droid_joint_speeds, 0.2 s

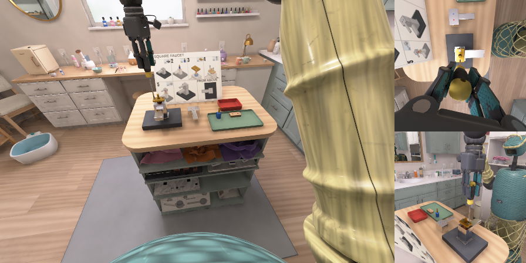R joints 139 -5 50 62 152 87 149, 769 156 302, 0 0 -100, -97 23 0, 31. Torso joints 503. Base. Camera 132 -34 462, 76 -2 -65, -4 -100 -2

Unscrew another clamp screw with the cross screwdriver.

[-0.03, 0.02, 0.02, 0.03, -0.04, -0.03, -0.11, 1.00, 0.000, 0.000, 0.000, 0.00]
